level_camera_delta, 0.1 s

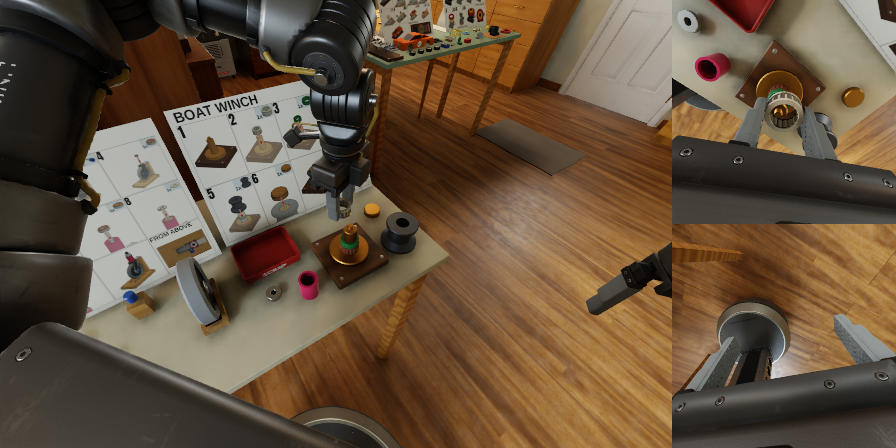R 414 348 146, 0 100 0, 95 0 -31, 110. L 9 364 374, 0 100 0, 53 0 85, 40. Base. Head 18 48. Camera 1287, 0 74 67, 100 0 0

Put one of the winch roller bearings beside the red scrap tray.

R500500501500500500500 L459502534500500500490 B500500500 E500500
